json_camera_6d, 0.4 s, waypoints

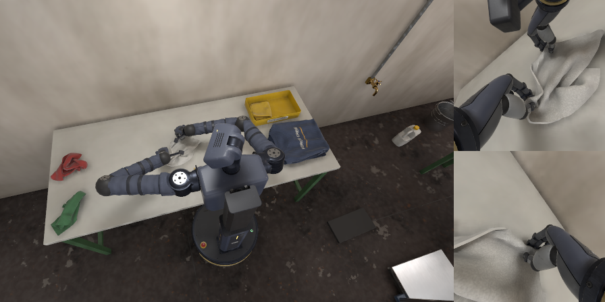R -311 -85 1592, -6 49 87, -72 -63 30, 3, tips 16 41 122, 21 60 125, 4 60 124, -12 56 122, -28 58 109. L -373 48 1488, -5 50 86, 36 81 -45, 2, tips 15 -41 123, 21 -58 125, 4 -59 126, -13 -53 122, -28 -55 109. Base. Camera 2170, 5 -50 -87
{"right": {"position": [-0.311, -0.085, 1.592], "rotation": [-0.694, 0.609, -0.384, -0.718, -0.627, 0.302], "gripper": 0.003, "thumb": [0.016, 0.041, 0.122], "index": [0.021, 0.060, 0.125], "middle": [0.004, 0.060, 0.124], "ring": [-0.012, 0.056, 0.122], "little": [-0.028, 0.058, 0.109]}, "left": {"position": [-0.373, 0.048, 1.488], "rotation": [0.930, -0.294, 0.220, 0.364, 0.814, -0.453], "gripper": 0.002, "thumb": [0.015, -0.041, 0.123], "index": [0.021, -0.058, 0.125], "middle": [0.004, -0.059, 0.126], "ring": [-0.013, -0.053, 0.122], "little": [-0.028, -0.055, 0.109]}, "base": [0.000, 0.000, 0.000]}

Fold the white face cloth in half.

{"right": {"position": [-0.301, -0.110, 1.559], "rotation": [-0.699, 0.601, -0.386, -0.713, -0.629, 0.311], "gripper": 0.000, "thumb": [0.017, 0.051, 0.119], "index": [0.020, 0.050, 0.122], "middle": [0.004, 0.058, 0.124], "ring": [-0.012, 0.055, 0.122], "little": [-0.028, 0.057, 0.109]}, "left": {"position": [-0.369, 0.021, 1.470], "rotation": [0.947, -0.252, 0.197, 0.317, 0.827, -0.465], "gripper": 0.001, "thumb": [0.017, -0.054, 0.118], "index": [0.021, -0.049, 0.122], "middle": [0.004, -0.054, 0.124], "ring": [-0.013, -0.053, 0.122], "little": [-0.027, -0.055, 0.109]}, "base": [0.000, 0.000, 0.000]}
